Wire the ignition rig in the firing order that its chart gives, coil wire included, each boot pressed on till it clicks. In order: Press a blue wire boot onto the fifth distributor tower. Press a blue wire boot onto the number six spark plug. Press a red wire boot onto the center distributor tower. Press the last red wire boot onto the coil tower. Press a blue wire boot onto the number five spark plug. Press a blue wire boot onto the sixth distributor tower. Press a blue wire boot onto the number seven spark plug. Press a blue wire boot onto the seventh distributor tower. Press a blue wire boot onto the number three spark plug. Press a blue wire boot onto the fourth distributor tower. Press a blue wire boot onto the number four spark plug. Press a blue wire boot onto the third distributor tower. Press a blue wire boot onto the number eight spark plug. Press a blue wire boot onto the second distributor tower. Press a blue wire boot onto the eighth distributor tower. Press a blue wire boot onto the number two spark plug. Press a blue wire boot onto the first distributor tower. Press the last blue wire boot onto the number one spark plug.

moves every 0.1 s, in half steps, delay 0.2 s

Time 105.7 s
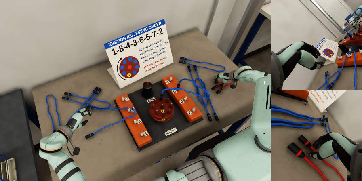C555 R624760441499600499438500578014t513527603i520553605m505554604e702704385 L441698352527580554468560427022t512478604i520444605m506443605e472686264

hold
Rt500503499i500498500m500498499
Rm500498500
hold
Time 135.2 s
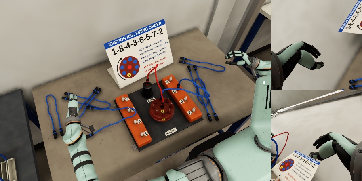C555 R613696432405530509472406520022t512522604i520557605m505557605e710706372 L418704374459563566507575434022t512478604i520444605m506443605e471688265

L528590474452472459500e497504513
L545586470451482460500e497502513
L558576470452492462500e497500513
L561560473458498465500e497500515
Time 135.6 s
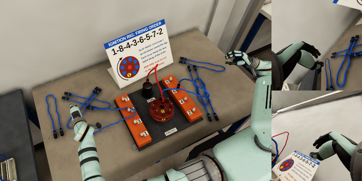C555 R613696432405530509472406520022t512522604i520557605m505557605e711705372 L422728367471592527547538420022t512478604i520444605m506443605e471689268

L560546478467502467500e497500513
L550530484478502474500e497500513
L535518489485502482500
L519506495491502489500
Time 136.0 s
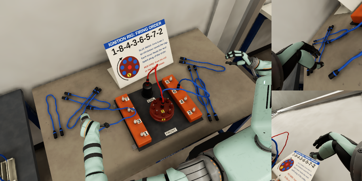C555 R613696432405530509472406520022t512522604i520557605m505557605e710705372 L435740361493600503552506415022t512478604i520444605m506443605e471689270

L509500498
hold
hold
L499496498
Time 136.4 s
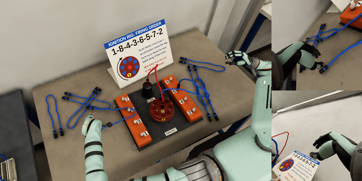C555 R613696432405530509472406520022t512522604i520557605m505557605e710705372 L438741361498600498551500414022t512478604i520444605m506443605e471689271

hold
L502502499
L500520497
L499538498
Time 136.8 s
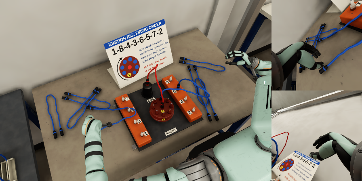C555 R613696432405530509472406520022t512522604i520557605m505557605e710705372 L438742361498600499551500414022t512478604i520444605m506443605e471689271

L497548497
L497552497503500500500
L499548498
L499538498
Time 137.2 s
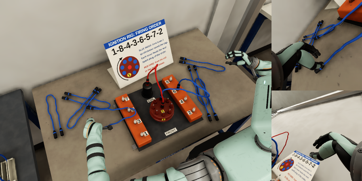C555 R613696432405530509472406520022t512522604i520557605m505557605e710705372 L437752361499600499551500414022t512478604i520444605m506443605e472695272

L502528499
L502520499
hold
L500500497
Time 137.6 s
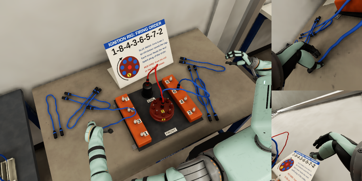C555 R613696432405530509472406520022t512522604i520557605m505557605e710705372 L437760361498600500551501414022t512478604i520444605m506443605e473700273

Lt500498500i500502500m500502500
Lt501498500
Lt501493499i500504499m500504499
Lt501489498i499505499m499505498
Li499505499m499505498
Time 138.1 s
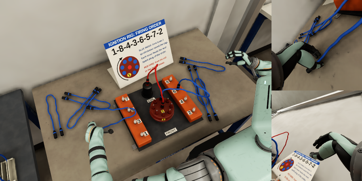C555 R614696432405530509472406520022t512522604i520557605m505557605e710705372 L437760361498600500551501414019t512477604i520446605m506445605e473700273

Lt501492498m500504499
Li500503500m500503500
Lt500496499i500503500m500503500
hold
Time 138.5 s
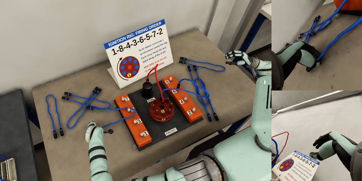C555 R613696432405530509472406520022t512522604i520557605m505557605e710705372 L437760361498600500551501414005t513468603i519450604m505450604e473700273

Lt500495499i500503499m500503499
Li500503499m500503499
Lt500494498
Li500503499m500504499
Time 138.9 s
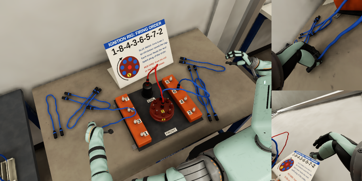C555 R613696432405530509472406520022t512522604i520557605m505557605e710705372 L437760361498600500551501414004t513468603i520451604m505451604e473700273

L502494499t501492497i499505498m500505498
L502476499t501487495i499507497m500507497
L503460497502500496500i499507498
L506458495504496483500m499507497
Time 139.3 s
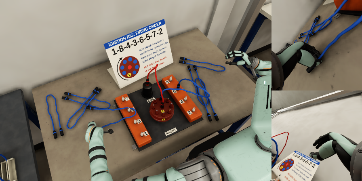C555 R613696432405530509472406520022t512522604i520557605m505557605e710705372 L437758361498600500551501414003t514468603i520452604m506452604e473699273

L508462494508494472500
L512470493511494467500t501486495i498508497m499507497
L517476489513494466500
L522478489514494467500m500508497
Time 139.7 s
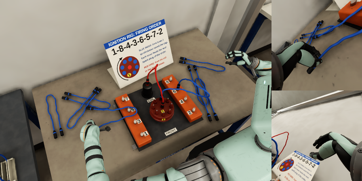C555 R613696432405530509472406520022t512522604i520557605m505557605e710705372 L439751360516599505554496416003t513468603i520452605m505452604e472694270

L527482488514494467500i499509497
L529484488514494467500
L529484488514494467500t501485494
L532486489514496467500m499508497
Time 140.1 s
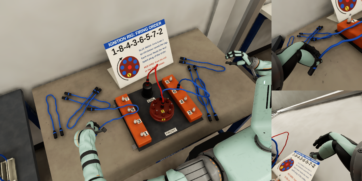C555 R613696432405530509472406520022t512522604i520557605m505557605e710705372 L445747358539590517556491418003t514468603i520451605m506453604e473694266

L536486490517496467500
L538486492517496467500
L539488493517496467500i498510497
L540488495518496469500
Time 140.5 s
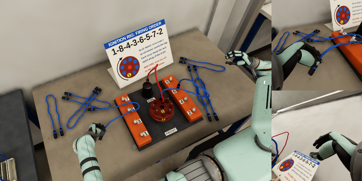C555 R613696432405530509472406520022t512522604i520557605m505557605e710705372 L453744357559576529556487418003t514468603i520452605m506453605e475697261

L541486497520496470500
L543484498521494469500t501483493m499508496
L545484501521494469500
L546482505522494471500
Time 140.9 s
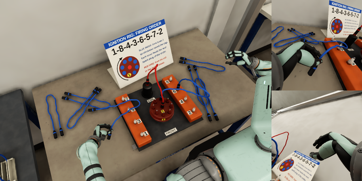C555 R613696432405530509472406520022t512522604i520557605m505557605e710705372 L463741357573555541556486419003t514468604i520452606m506454605e480703256

L546478511524494472500
L547474515523492475500
L548470523525488477500
L545462532526486478500
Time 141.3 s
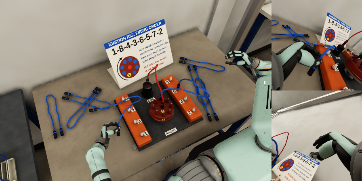C555 R613696432405530509472406520022t512522604i520557605m505557605e710705372 L474735360579529554559489420003t514468604i520452606m506454604e486712253

L540458542525482479500
L535456551521478485500
L528452558517476489500
L517454561512476493500
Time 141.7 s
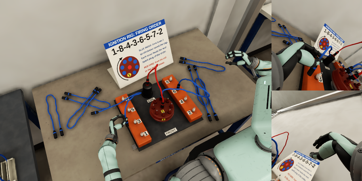C555 R613696432405530509472406520022t512522604i520557605m505557605e710705372 L482727369574510567567493426003t514468604i520452606m506454604e491720255

L510460559509476495500
L504470554506476498500
L497484539502478499500
L494506518498484501500
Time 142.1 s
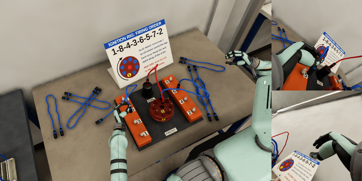C555 R613696432405530509472406520022t512522604i520557605m505557605e710705372 L484718383561502579579494439003t514468604i520452606m506454605e482712262

L497518503
L499510498
hold
hold
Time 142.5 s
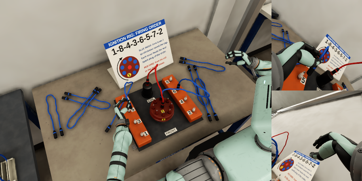C555 R613696432405530509472406520022t512522604i520557605m505557605e710705372 L483721386555502583583494445003t514468604i520452606m506454605e478707265

L502498499
hold
hold
L501498502511502507500
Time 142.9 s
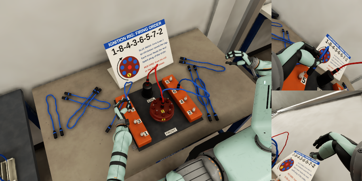C555 R613696432405530509472406520022t512522604i520557605m505557605e710705372 L483721386555503583583494445003t514468604i520452606m506454605e478707265

L498500504519502513500
L493504504520498515500e631654529
L493508501519496513500e624620545
L497504500512498508500e575564534
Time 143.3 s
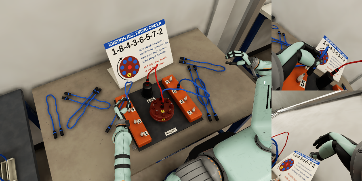C555 R613696432405530509472406520022t512522604i520557605m505557605e710705372 L482721387556498583583506444003t514468604i520452606m506454604e496730268

L499498498505500503500
hold
L500496497
hold
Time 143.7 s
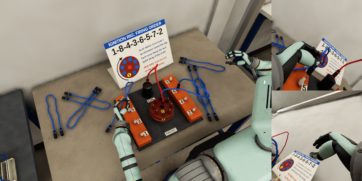C555 R614696432405530509472406520022t512522604i520557605m505557605e710705372 L481722387556496583583513445003t514468604i520452606m506454604e505738272

hold
L502498499
L503500497t501483494
L503502495
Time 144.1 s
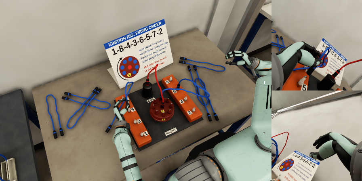C555 R614696432405530509472406520022t512522604i520557605m505557605e710705372 L482722387556496583583513445003t514468604i520452606m506454604e505738272

L503504495t501484494
L503506497
L502508499t501484493
L499508498
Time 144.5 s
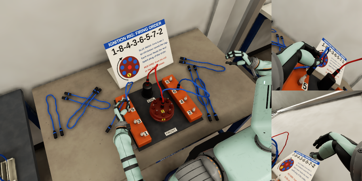C555 R614696432405530509472406520022t512522604i520557605m505557605e710705372 L482724387556496583583513445003t514468604i521451606m506453605e507739272

L500508497
L502508496
L503506495
L505506493
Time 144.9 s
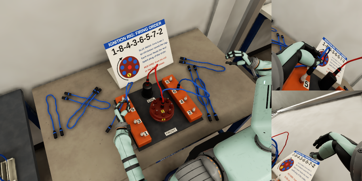C555 R614696432405530509472406520022t512522604i520557605m505557605e710705372 L482726387556496583583513445003t514468604i521452606m506454605e510741273

L505508493
L503508495
L502508499
L502510499
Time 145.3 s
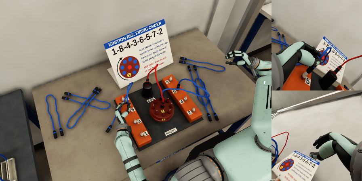C555 R614696432405530509472406520022t512522604i520557605m505557605e710705372 L483728386556496583583513445003t514468604i521452606m506453605e512742273

L502512499
L499512498
L499512498
L499514498
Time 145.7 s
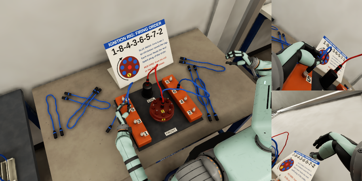C555 R614696432405530509472406520022t512522604i520557605m505557605e710705372 L483730386556496583583513445003t514468604i521452606m506453605e514743274

L499516498t500484494
L499520498
L499516498
hold
